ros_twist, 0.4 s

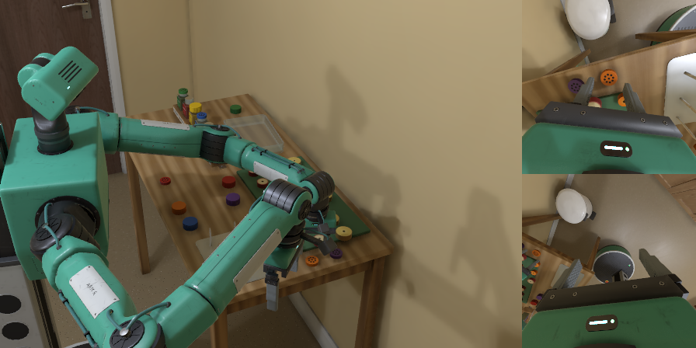R 502 -402 284, 0 0 -100, -56 -83 0, 110. L 680 -47 48, 0 0 -100, -97 24 0, 56. Base. Camera 263 -1279 1154, 18 81 -55, 98 -21 1

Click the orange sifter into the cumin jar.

right_twist: {linear: {x: 0.000, y: 0.000, z: 0.000}, angular: {x: 0.00, y: 0.00, z: 0.00}}
right_gripper: {position: 0.110}
left_twist: {linear: {x: 0.000, y: 0.005, z: -0.069}, angular: {x: 0.00, y: 0.00, z: 0.20}}
left_gripper: {position: 0.056}
cmd_vel: {linear: {x: 0.000, y: 0.000}, angular: {z: 0.000}}
